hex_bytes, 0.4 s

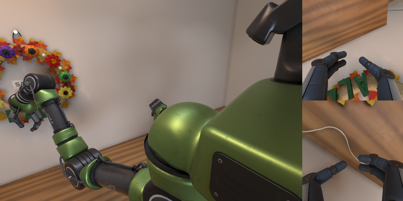R 30 578 1078, -4 99 10, -23 9 -97, 24, tips 0 -21 129, 12 20 130, -12 20 130. L -538 298 608, -29 93 24, -96 -26 -13, 30, tips 0 24 146, 12 -23 147, -12 -23 147. Base. Camera 630, -1 31 95, 100 3 0

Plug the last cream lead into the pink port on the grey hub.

82C7DC8687BB86081BCFB800800800800800800800800800800800800800800800C29800800800800800800800800800800800800
